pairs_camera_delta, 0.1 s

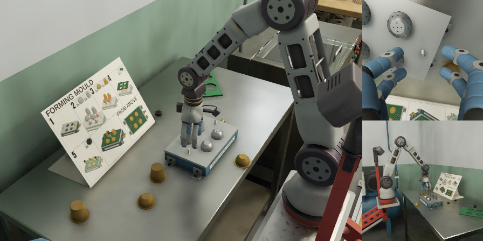R 37 58 1356, -1 80 60, -22 59 -78, 54, tips 18 -35 147, 18 35 147, -18 35 147, -18 -35 147. Base. Camera 981, 0 -80 -60

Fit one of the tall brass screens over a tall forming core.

position x=-53 y=+18 z=-21 rotation rx=+0.0 ry=-12.4 rz=-9.3 grip=-1 thumb thumb_x=+0 thumb_y=+0 thumb_z=+0 index index_x=+0 index_y=+0 index_z=+0 middle middle_x=+0 middle_y=+1 middle_z=+0 ring ring_x=+0 ring_y=+0 ring_z=+0 | base forward=+0 left=+0 turn_left=+0.0
